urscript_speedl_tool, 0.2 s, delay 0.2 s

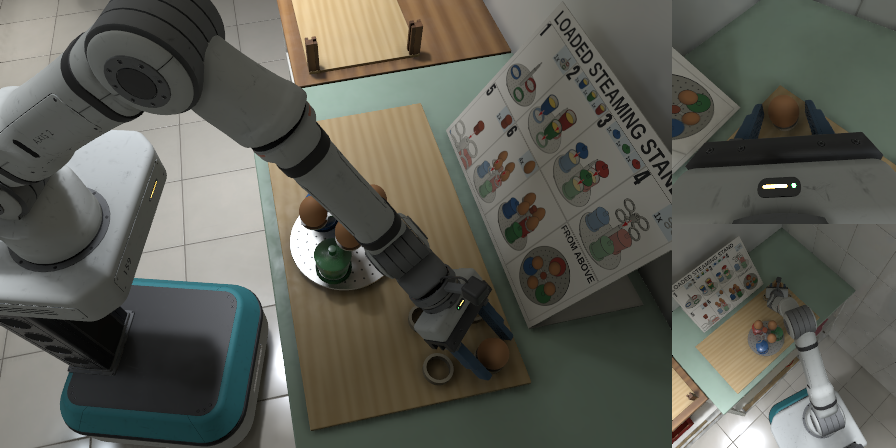R 197 724 223, 63 63 -45, -58 0 -81, 59. Camera 770, -3 85 52, 100 4 0

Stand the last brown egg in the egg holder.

speedl(in_tool([0.000, 0.000, 0.000, 0.02, 0.00, -0.01]), a=5)
rq_move(161)
